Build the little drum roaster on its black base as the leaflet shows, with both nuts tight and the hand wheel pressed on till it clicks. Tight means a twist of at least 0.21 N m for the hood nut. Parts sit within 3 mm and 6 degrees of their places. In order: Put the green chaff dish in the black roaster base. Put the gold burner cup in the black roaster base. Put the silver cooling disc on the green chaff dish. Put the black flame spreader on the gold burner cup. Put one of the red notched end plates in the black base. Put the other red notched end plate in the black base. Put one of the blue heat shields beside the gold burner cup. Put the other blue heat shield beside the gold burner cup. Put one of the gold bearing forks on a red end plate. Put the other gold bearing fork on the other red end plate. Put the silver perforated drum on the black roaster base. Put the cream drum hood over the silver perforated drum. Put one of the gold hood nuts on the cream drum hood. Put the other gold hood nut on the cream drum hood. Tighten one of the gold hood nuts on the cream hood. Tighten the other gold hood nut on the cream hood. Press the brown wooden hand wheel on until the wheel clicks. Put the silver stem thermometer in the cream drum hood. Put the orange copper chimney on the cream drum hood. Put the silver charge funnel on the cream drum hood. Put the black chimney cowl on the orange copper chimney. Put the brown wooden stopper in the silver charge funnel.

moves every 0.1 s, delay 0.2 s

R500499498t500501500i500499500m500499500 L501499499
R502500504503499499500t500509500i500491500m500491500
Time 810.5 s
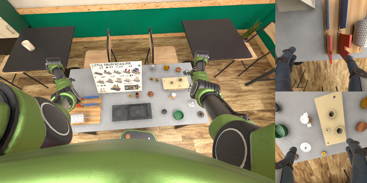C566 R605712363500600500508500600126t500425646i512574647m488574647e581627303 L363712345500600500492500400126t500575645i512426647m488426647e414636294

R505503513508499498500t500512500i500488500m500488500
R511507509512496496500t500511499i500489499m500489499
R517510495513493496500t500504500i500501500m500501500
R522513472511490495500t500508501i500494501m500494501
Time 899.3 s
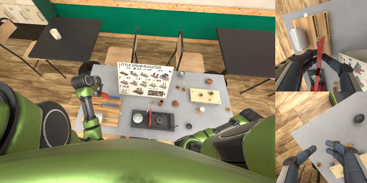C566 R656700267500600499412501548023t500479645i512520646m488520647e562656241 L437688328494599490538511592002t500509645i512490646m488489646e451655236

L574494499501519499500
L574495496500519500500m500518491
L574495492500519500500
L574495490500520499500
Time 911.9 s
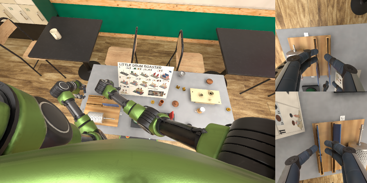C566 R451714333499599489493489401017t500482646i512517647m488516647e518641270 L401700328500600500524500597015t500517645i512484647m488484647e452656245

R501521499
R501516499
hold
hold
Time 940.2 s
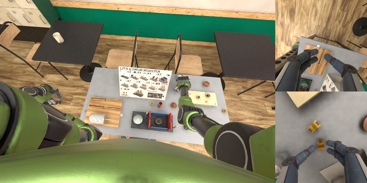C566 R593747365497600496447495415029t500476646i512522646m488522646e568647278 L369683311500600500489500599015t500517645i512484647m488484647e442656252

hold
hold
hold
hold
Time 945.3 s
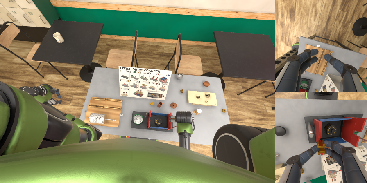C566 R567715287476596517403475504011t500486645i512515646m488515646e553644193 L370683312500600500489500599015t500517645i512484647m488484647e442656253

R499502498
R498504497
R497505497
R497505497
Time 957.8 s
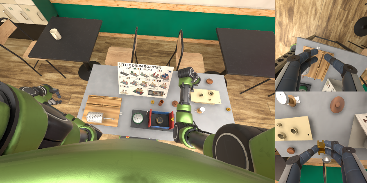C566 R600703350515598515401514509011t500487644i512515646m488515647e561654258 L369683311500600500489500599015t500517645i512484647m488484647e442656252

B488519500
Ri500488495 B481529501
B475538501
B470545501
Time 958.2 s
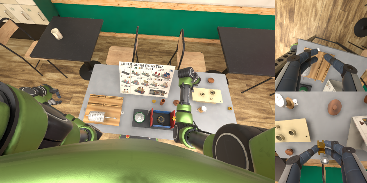C566 R598703349514598514401513509011t500487644i512515646m488515647e560654257 L368682310499600500489500599015t500517645i512484647m488484647e441656252

B467550502
R500499499 B466553502
B465553501
B466552501
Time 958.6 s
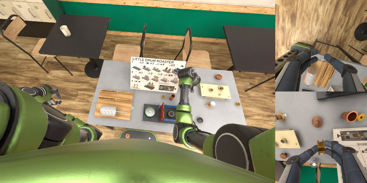C566 R600702349515598515401514509011t500487645i512515646m488515647e565654259 L369683311500600500489500599015t500517645i512484647m488484647e445656254

B468549502
B471545502
B475538501
B480530501
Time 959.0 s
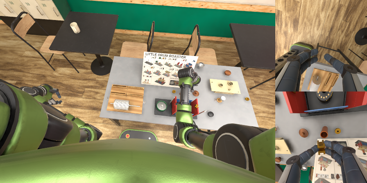C566 R600702350515598515401514509011t500487645i512515646m488515647e565654259 L370683311500600500489500599015t500517645i512484647m488484647e445656254

R503501500500500500500 B486520501
B493510500
Rt500513495m500486494
hold
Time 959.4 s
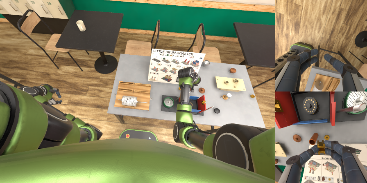C566 R601702350516598515401514509011t500487645i512515646m488515647e564654259 L371683312500600500489500599015t500517645i512484647m488484647e445656254

hold
hold
hold
hold
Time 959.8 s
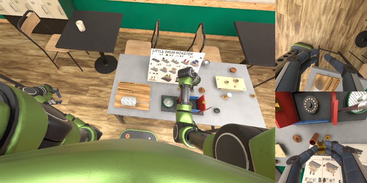C566 R599703349515598514401514509011t500486645i512515646m488514646e560654257 L369683311500600500489500599015t500517645i512484647m488484647e441656251

hold
hold
hold
R496492490
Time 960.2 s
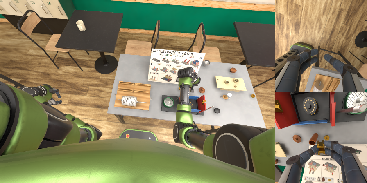C566 R600702350516598515401514509011t500486645i512515646m488514646e562654258 L370683311500600500489500599015t500517645i512484647m488484647e442656253

R490482479
R483471466
R479464458500501500500
R476466452
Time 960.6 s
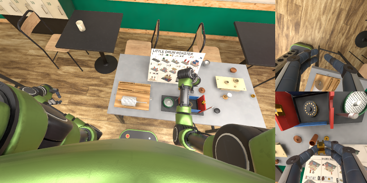C566 R598699346516598515401514509011t500486645i512515646m488514646e561655255 L369683311500600500489500599015t500517645i512484647m488484647e441656252

R475475450
R478501457
R484525468
R491536481
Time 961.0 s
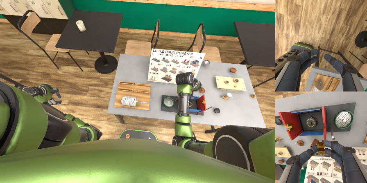C566 R590690331516598515402515510011t500486645i512515646m488514646e559656242 L370683311500600500489500599015t500517645i512484647m488484647e442656252

R496533490
R498522496m500489496
hold
hold
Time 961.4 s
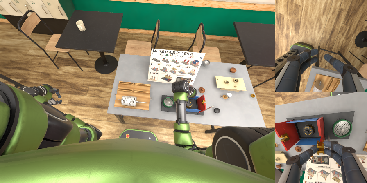C566 R587700325516598514402514510011t500485645i512514645m488513646e559656233 L369683312500600500489500599015t500517645i512484647m488484647e442656253

hold
hold
hold
hold
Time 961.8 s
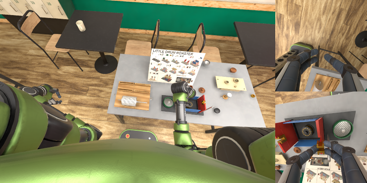C566 R587701325516598514402514510011t500485645i512514645m488513646e559656232 L369683311500600500489500599015t500517645i512484647m488484647e442656252

hold
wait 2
R500500498500500499500
R500500497501500497500
R499501497501500496500
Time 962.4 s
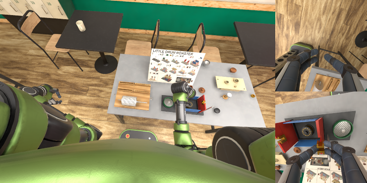C566 R587701325516598514402514510011t500485645i512514645m488513646e559656232 L369683311500600500489500599015t500517645i512484647m488484647e442656252

R499501497
R500502497500500498500
hold
R501501498
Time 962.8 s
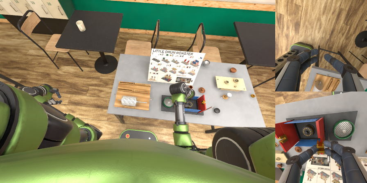C566 R587702324519597515402518510011t500485645i512514645m488513646e559656231 L369683311500600500489500599015t500517645i512484647m488484647e442656252

R502502497
R502503496
R503504495
R503504495
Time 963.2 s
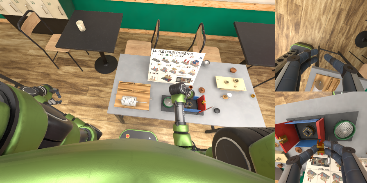C566 R587703324520597515402518510011t500485645i512514645m488513646e559656231 L369683311500600500489500599015t500517645i512484647m488484647e442656252

R503504496
R503504497499500501500
R502504498497499504500
R503504500495499508500
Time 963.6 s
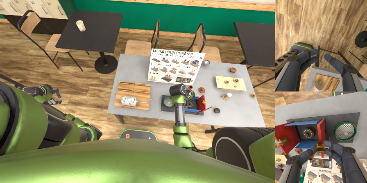C566 R588704323520597515402518510011t500485645i512514645m488513646e559656230 L369683311500600500489500599015t500517645i512484647m488484647e442656253

R503504502493499512500
R504505502492500513500
R503505502492500513500
R503506501493500510500
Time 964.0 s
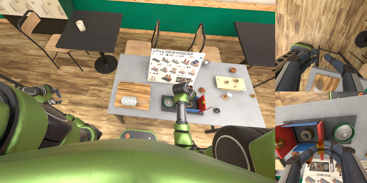C566 R588706323511599509401510508011t500485645i512514645m488513646e558656232 L370683311500600500489500599015t500517645i512484647m488484647e442656252

R502506500
R501507500498500503500t500515494i500490497
R500507500
R500506499
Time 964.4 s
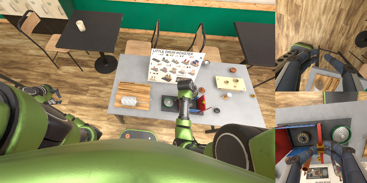C566 R589708323500600501400500508011t500485645i512514645m488513646e558656238 L369683311500600500489500599015t500517645i512484647m488484647e442656252

R500506499
R500506499
R500505499
R500504499
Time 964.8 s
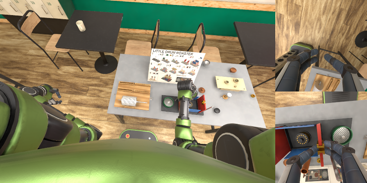C566 R589710323500600501400499508011t500486645i512514646m488514646e559656239 L369683311500600500489500599015t500517645i512484647m488484647e442656252

hold
hold
R501500499
hold
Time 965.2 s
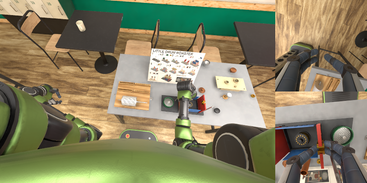C566 R589712323500600501400500508011t500486645i512514646m488514646e559656239 L369683311500600500489500599015t500517645i512484647m488484647e442656252

hold
Rt500513494i500491496m500490496
Rt500505498i500496499m500496499
Rt500499500i500501500m500501500
Rt500498500i500502500m500502500
Rt500497500i500503500m500503500
Rt500496500i500504500m500504500
Rt500495500i500504500m500504500
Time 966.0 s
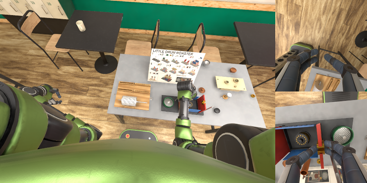C566 R589712323500600501400499508015t500484645i512516646m488515646e559656239 L369683311500600500489500599015t500517645i512484647m488484647e442656252

Rt500497500
hold
hold
R499485499500499500500t500497500i500503500m500503500
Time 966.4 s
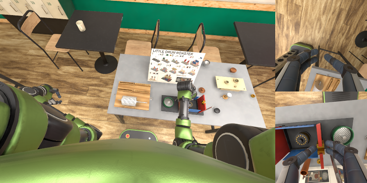C566 R589712323500600501400499508024t500479645i512520646m488520646e559656239 L369683311500600500489500599015t500517645i512484647m488484647e442656252

R494472497500497500500t500489500i500511500m500512500
R474469492500489500500t500481500i500519500m500519500
R452476486500479500500t500476500i500524500m500525500
R434488483500471500500t500475500i500525500m500525500
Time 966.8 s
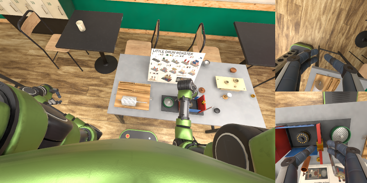C566 R588707323500600501400500506037t500472646i512526646m488526647e558656238 L369683311500600500489500599015t500517645i512484647m488484647e442656252

R426496483500468500500
R422501485500466500500
R421503489499466501500
R421504493499465501500
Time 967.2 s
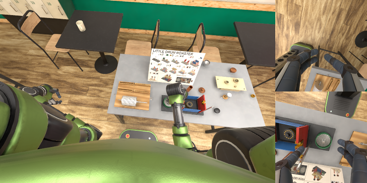C566 R564703318501600501404501471092t500445646i512553647m488554647e561655227 L370683311500600500489500599015t500517645i512484647m488484647e442656253

R420504496499465501500
R419504500500465501500
R419504503500466501500
R419504507500466502500
